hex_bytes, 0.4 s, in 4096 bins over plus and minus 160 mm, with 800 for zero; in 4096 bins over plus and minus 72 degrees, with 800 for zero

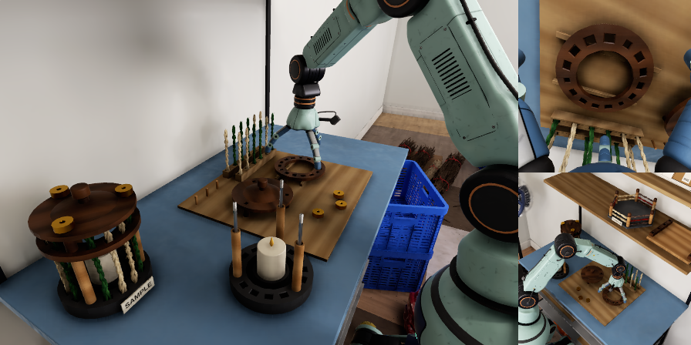R 125 393 861, -1 100 0, -64 -1 -77, 142, tips 0 -101 134, 87 50 134, -87 50 134. Base. Camera 1258, 0 47 88, 100 0 0

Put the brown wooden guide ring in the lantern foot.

7F380696580080080000080084F83079A7CA84785D7D083A800800800
